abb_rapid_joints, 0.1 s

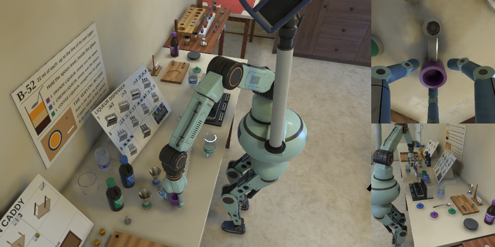R joints -61 48 81 -8 49 -127, 266 522 34, -1 0 -100, -97 -23 1, 55, tips 0 -35 147, 31 18 147, -31 18 146. Torso joints 288. Base. Camera 43 1186 1094, 19 -71 -68, -96 -27 0
MoveAbsJ [-61.2,47.8,81.0,-7.7,48.5,-126.9], vmax, fine, tool0;
g_MoveTo 54.8;
Set_thumb [0.0,-35.4,146.6];
Set_index [30.7,17.7,146.6];
Set_middle [-30.6,17.8,146.3];
Set_torso [288.0];
Set_base [0.0,0.0,0.0];

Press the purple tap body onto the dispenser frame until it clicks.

MoveAbsJ [-61.2,47.7,81.1,-7.8,48.4,-126.8], vmax, fine, tool0;
g_MoveTo 57.3;
Set_thumb [0.0,-36.2,146.8];
Set_index [31.9,18.6,146.8];
Set_middle [-31.9,18.5,146.6];
Set_base [-0.2,0.1,0.0];
